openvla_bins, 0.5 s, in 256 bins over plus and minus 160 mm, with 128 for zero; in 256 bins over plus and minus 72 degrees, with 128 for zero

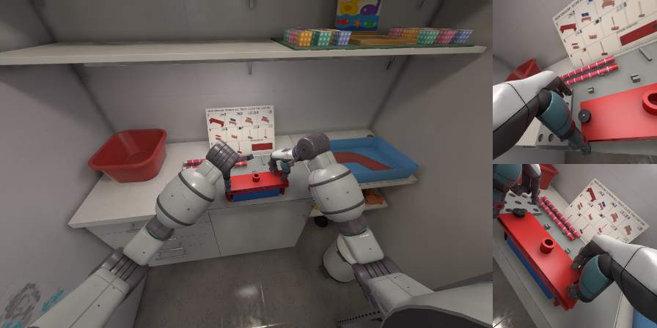R 152 46 781, 0 75 67, -54 -56 63, 39, tips 21 28 153, 30 87 155, 6 88 154. L -110 69 753, 0 75 67, 47 59 -66, 84, tips 21 12 152, 21 -129 153, 8 -55 97. Base. Head -8 42. Camera 1551, 0 -74 -67

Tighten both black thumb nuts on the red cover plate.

131 130 126 128 128 128 84 128 128 128 128 128 128 128 128 128 129 129 127 128 131 131 145 128 117 129 128 136 130 128 127 125 128 128 128 128 128
